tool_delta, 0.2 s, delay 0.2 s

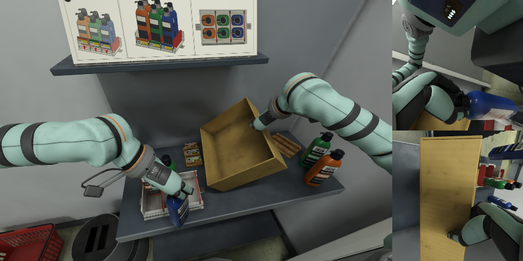R 228 329 418, 24 56 80, -72 65 -24, 0, tips 14 34 104, 17 45 105, 2 44 105. L -46 353 172, 11 97 23, -93 2 37, 23, tips 11 -21 104, 16 -57 105, 3 -57 105. Base. Head -11 38. Camera 1437, 1 67 74, 100 -1 0

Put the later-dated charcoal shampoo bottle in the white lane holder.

R490512522493500507500t501520491i500486494m501492495 L500500499500500500485t506462481i500527488m501515493 B500500500
